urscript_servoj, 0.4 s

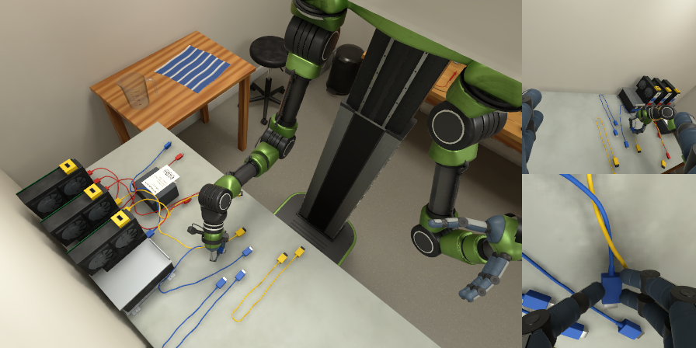R joints -5 8 98 21 -72 155, 562 -135 903, -4 6 -100, -85 -52 0, 13, tips 0 -13 143, 12 19 146, -12 16 147. L joints 66 19 137 133 -107 100, 367 352 1346, 81 -50 -29, -40 -85 34, 126, tips 0 75 145, 12 -74 147, -12 -74 147. Torso joints 689. Base. Camera 805 162 1934, -46 -31 -83, -65 76 7
servoj([-0.0800, 0.1450, 1.7137, 0.3662, -1.2566, 2.6977]) # right
rq_move(228) # right
set_thumb([0.000, -0.013, 0.143]) # right
set_index([0.012, 0.019, 0.146]) # right
set_middle([-0.012, 0.016, 0.147]) # right
servoj([1.1600, 0.3359, 2.3987, 2.3136, -1.8616, 1.7399]) # left
rq_move(0) # left
set_thumb([0.000, 0.075, 0.145]) # left
set_index([0.012, -0.074, 0.147]) # left
set_middle([-0.012, -0.074, 0.147]) # left
set_torso([0.689])
set_base([0.000, 0.000, 0.0000])

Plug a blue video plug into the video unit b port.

servoj([-0.0794, 0.1487, 1.7282, 0.3645, -1.2746, 2.7045]) # right
rq_move(255) # right
set_thumb([0.000, 0.016, 0.125]) # right
set_index([0.012, -0.009, 0.133]) # right
set_middle([-0.012, -0.012, 0.133]) # right
set_base([0.000, 0.000, 0.0002])
